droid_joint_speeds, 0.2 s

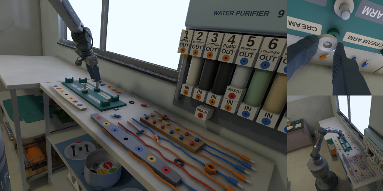R joints -45 34 95 -10 29 37, 522 458 938, 33 20 -92, -30 95 10, 31. Torso joints 134. Base. Camera 292 -493 1197, 50 80 -33, 87 -48 15

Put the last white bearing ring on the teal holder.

[-0.16, -0.06, 0.14, -0.16, -0.05, 0.31, 0.78, 0.000, 0.000, 0.000, 0.00]
